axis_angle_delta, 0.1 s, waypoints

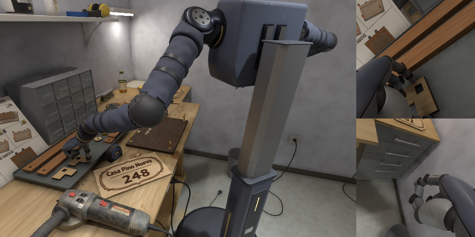R 452 -426 164, 0 0 -100, 98 20 0, 0, tips 33 78 94, 29 109 122, 5 40 64, -10 38 59, -22 37 54. L 229 650 38, 1 0 -100, -62 -78 0, 39, tips 16 -9 124, 15 -82 125, 6 -44 67, -9 -40 59, -21 -40 53. Base. Camera -555 573 586, 81 -39 -45, -42 -91 4

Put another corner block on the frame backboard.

right position: 0.0 0.0 0.0; thumb: 0.0 0.0 0.1; index: 0.0 0.0 0.0; ring: 0.0 0.0 0.0; little: 0.0 0.0 0.0
left position: 0.0 0.0 1.2; rotation: 0.01 0.53 -0.85 0.7; gripper: 2.4; thumb: 0.1 -1.2 -0.1; index: 0.1 1.1 -0.1; middle: 0.0 -0.1 -0.4; ring: -0.1 -0.2 -0.2; little: 0.0 -0.1 -0.1
base: 0.0 0.0 0.0
